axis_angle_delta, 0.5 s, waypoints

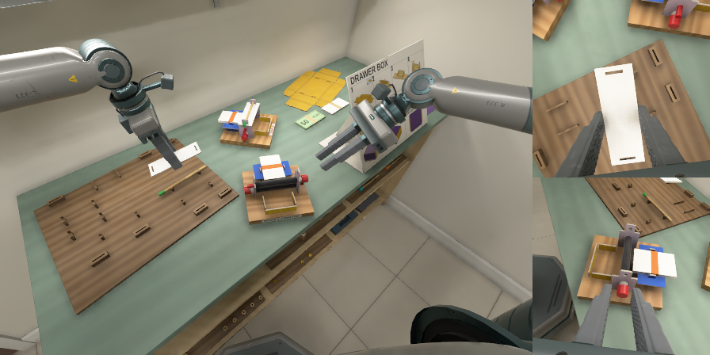R 526 -275 130, 5 71 -71, 100 -7 0, 28. L 633 108 130, 4 -18 -98, -97 -23 1, 47. Base. Camera 131 -20 579, 63 -16 -76, -24 -97 0

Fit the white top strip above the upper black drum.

right position: 0.0 0.0 0.0
left position: -7.4 -20.1 3.1; rotation: -0.55 -0.08 -0.83 17.0; gripper: 4.2
